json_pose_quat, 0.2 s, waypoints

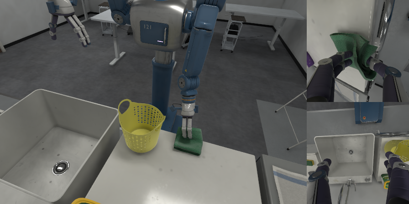R 547 -225 392, 0 0 -100, 0 100 0, 126, tips 0 -75 146, 12 74 147, -12 74 147. L 549 299 41, 42 22 -88, -91 8 -41, 30, tips 0 26 146, 12 -20 146, -12 -21 147. Camera 1067 277 650, -72 -21 -66, -31 95 4
{"right": {"position": [0.547, -0.225, 0.392], "rotation": [0.001, 0.000, -1.000, 0.000], "gripper": 0.126, "thumb": [0.000, -0.075, 0.146], "index": [0.012, 0.074, 0.147], "middle": [-0.012, 0.074, 0.147]}, "left": {"position": [0.549, 0.299, 0.041], "rotation": [0.235, -0.676, 0.695, -0.069], "gripper": 0.030, "thumb": [0.000, 0.026, 0.146], "index": [0.012, -0.020, 0.146], "middle": [-0.012, -0.021, 0.147]}}

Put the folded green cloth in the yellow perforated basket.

{"left": {"position": [0.546, 0.300, 0.040], "rotation": [0.218, -0.678, 0.700, -0.057], "gripper": 0.021, "thumb": [0.000, 0.021, 0.146], "index": [0.012, -0.015, 0.146], "middle": [-0.012, -0.015, 0.147]}}
